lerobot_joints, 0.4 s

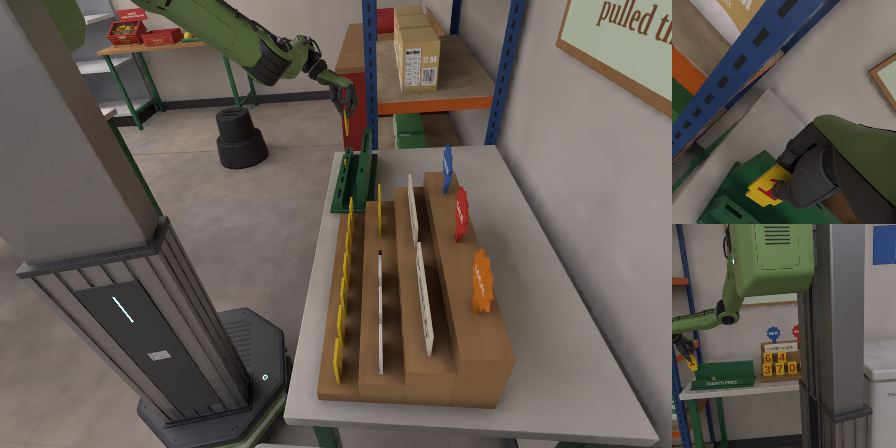R joints 10 43 69 -98 87, 342 -600 964, -26 -3 -97, -28 -96 10, 0, tips 15 40 124, 24 55 125, 6 56 125, -10 43 56. Torso joints 894. Base. Camera -711 -445 1387, 77 -6 -63, -16 -98 -10
{"j1.pos": 9.5, "j2.pos": 43.1, "j3.pos": 69.0, "j4.pos": -97.9, "j5.pos": 87.2, "grip.pos": 0, "thumb_x.pos": 15.1, "thumb_y.pos": 40.0, "thumb_z.pos": 124.2, "index_x.pos": 23.8, "index_y.pos": 55.1, "index_z.pos": 125.1, "middle_x.pos": 5.8, "middle_y.pos": 55.5, "middle_z.pos": 124.9, "ring_x.pos": -10.1, "ring_y.pos": 43.0, "ring_z.pos": 55.7, "t1.pos": 894.3, "forward.pos": 0.0, "left.pos": 0.0, "turn_left.pos": 0.0}

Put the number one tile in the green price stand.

{"j1.pos": 5.3, "j2.pos": 41.3, "j3.pos": 67.9, "j4.pos": -90.3, "j5.pos": 94.1, "grip.pos": 0, "thumb_x.pos": 16.2, "thumb_y.pos": 52.2, "thumb_z.pos": 120.0, "index_x.pos": 22.7, "index_y.pos": 48.6, "index_z.pos": 123.4, "middle_x.pos": 5.5, "middle_y.pos": 49.9, "middle_z.pos": 122.3, "ring_x.pos": -10.1, "ring_y.pos": 42.6, "ring_z.pos": 56.0, "t1.pos": 894.3, "forward.pos": 0.1, "left.pos": 0.0, "turn_left.pos": 0.0}
